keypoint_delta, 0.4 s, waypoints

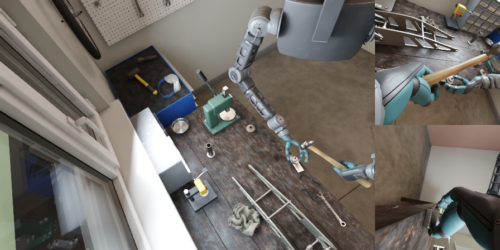R 351 1218 476, -18 49 -85, 97 -8 -25, 54, tips 17 23 126, 21 79 126, 4 106 125, -13 107 121. L 493 1069 388, -11 57 81, 74 -49 45, 0, tips 11 -60 110, 20 -41 103, 6 -40 69, -9 -36 59. Base. Camera 1243, -17 83 53, 98 20 0

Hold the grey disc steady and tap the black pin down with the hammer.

R499501488514499496485501503t503516497i500487499 L491505484506504498505503499t506479484i496507494m500500494r500498496 B500500500
